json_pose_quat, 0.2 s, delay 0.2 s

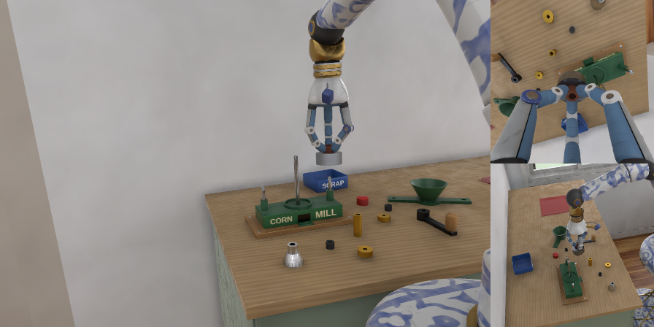R 563 32 198, 0 1 -100, 80 60 1, 14, tips 0 -15 146, 13 8 146, -13 7 145. Base. Camera -213 364 369, 96 -17 -23, -19 -98 -8
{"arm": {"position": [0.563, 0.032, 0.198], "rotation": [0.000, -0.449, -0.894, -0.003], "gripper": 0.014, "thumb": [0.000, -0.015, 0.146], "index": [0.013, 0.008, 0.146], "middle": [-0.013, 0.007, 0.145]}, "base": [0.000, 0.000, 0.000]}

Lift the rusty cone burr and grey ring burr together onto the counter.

{"arm": {"position": [0.506, -0.022, 0.143], "rotation": [-0.001, -0.611, -0.792, 0.000], "gripper": 0.000, "thumb": [0.000, -0.002, 0.139], "index": [-0.005, -0.003, 0.135], "middle": [0.002, -0.002, 0.136]}}
